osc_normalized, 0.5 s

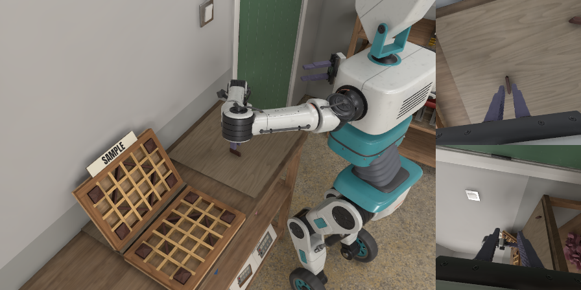R 420 -86 196, 42 91 0, 1 0 -100, 45. L 376 337 63, 0 0 -100, 21 -98 0, 19. Base. Camera -425 1073 1070, 57 -46 -68, -63 -78 0

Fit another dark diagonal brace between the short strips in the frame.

[0.000, 0.000, 0.000, 0.000, 0.000, 0.000, 0.30, -0.002, 0.003, -0.091, 0.002, 0.003, 0.016, 0.70, 0.000, 0.000, 0.000]
